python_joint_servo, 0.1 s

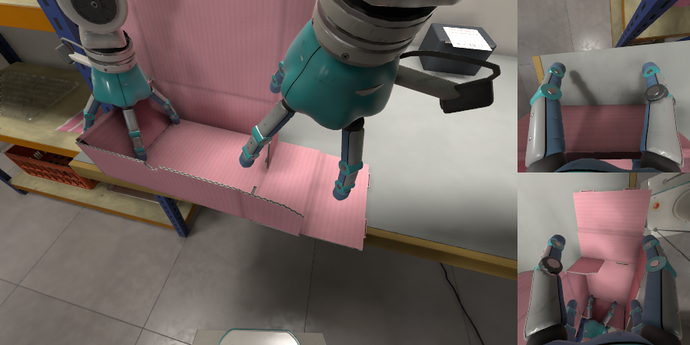R joints 58 27 -71 120 44 -97 -21, 352 -47 912, 32 7 -95, -45 89 -9, 126, tips 0 -73 123, 73 0 123, 0 73 123, -73 0 123. L joints 74 39 -100 80 76 -64 -90, 489 238 803, 7 19 -98, 89 43 14, 126, tips 0 73 123, 73 0 123, 0 -73 123, -73 0 123. Torso joints 503. Base. Head 1 51. Camera 149 1 1091, 63 2 -78, 2 -100 0
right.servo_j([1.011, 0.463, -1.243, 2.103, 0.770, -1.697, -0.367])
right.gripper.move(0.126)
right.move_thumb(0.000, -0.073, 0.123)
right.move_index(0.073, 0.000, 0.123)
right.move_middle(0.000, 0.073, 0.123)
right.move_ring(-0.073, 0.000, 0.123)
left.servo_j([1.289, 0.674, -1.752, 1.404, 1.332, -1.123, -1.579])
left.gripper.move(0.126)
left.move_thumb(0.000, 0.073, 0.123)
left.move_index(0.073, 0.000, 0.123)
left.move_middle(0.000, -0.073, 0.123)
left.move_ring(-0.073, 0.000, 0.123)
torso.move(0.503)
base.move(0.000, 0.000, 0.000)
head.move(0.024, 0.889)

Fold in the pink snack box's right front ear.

right.servo_j([1.035, 0.488, -1.396, 2.265, 0.681, -1.807, -0.209])
left.servo_j([1.279, 0.637, -1.779, 1.372, 1.289, -1.127, -1.543])
left.gripper.move(0.118)
left.move_index(0.072, 0.000, 0.123)
left.move_middle(0.000, -0.040, 0.129)
left.move_ring(-0.068, 0.000, 0.125)
torso.move(0.500)
